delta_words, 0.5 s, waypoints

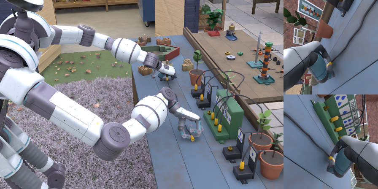R 217 940 1239, 10 85 -51, 99 -5 11, 1, tips 24 41 133, 27 71 135, 9 54 82. L 140 942 1919, -2 85 53, -99 4 -11, 1, tips 24 -41 133, 27 -71 135, 9 -54 83. Base. Camera 954, -2 48 88, 100 4 0

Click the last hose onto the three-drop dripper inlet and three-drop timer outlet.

R right 1 up 73 near 14 tipaway 13 cw 9 tipright 8 close 1t501508496i502491495m500501496 L right 5 up 91 near 48 tipnear 11 ccw 8 tipright 10 close 1t501493497i501508496m500498496 B500500500
